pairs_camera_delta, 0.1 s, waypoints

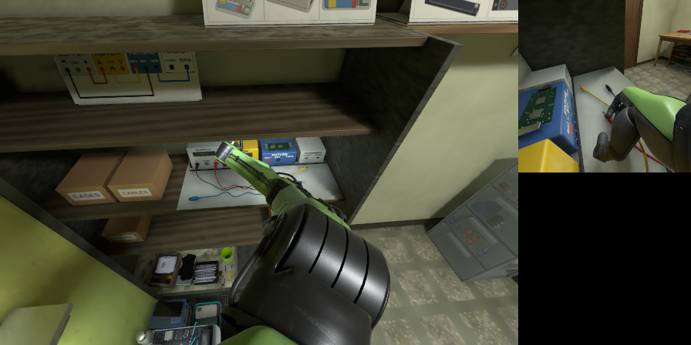R 26 -10 866, 24 15 96, 86 43 -28, 18, tips 17 24 107, 17 70 108, 6 44 74, -10 40 66. Base. Head -63 45. Camera 1590, 0 -71 -71

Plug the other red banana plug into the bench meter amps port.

position x=+13 y=+9 z=+2 grip=-5 thumb thumb_x=+0 thumb_y=+5 thumb_z=-1 index index_x=+0 index_y=-4 index_z=-1 middle middle_x=+0 middle_y=+0 middle_z=-2 ring ring_x=+0 ring_y=+0 ring_z=-2 | base forward=+0 left=+0 turn_left=+0.0 | head pan=+0.1 tilt=+0.0
